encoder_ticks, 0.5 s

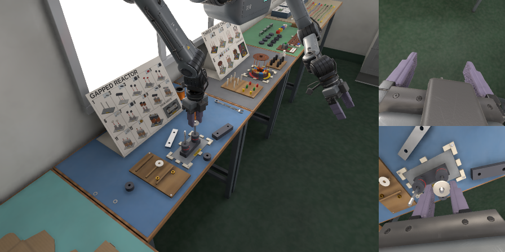R joints 5 108 -71 136 -26 -25 114, 127 -434 139, 0 0 -100, 12 99 0, 32. L joints 34 15 -68 94 19 -75 51, 563 0 175, 71 0 -71, 0 -100 0, 94. Torso joints 544. Base. Camera 647 -1016 799, -52 54 -66, 73 68 -1
2105,3274,1243,3600,1756,1768,3350,32,2431,2224,1269,3114,2266,1198,2624,94,544,0,0,2048

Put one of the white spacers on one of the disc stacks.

2083,3168,1228,3508,1781,1739,3309,30,2431,2224,1269,3114,2266,1198,2624,94,545,0,0,2048
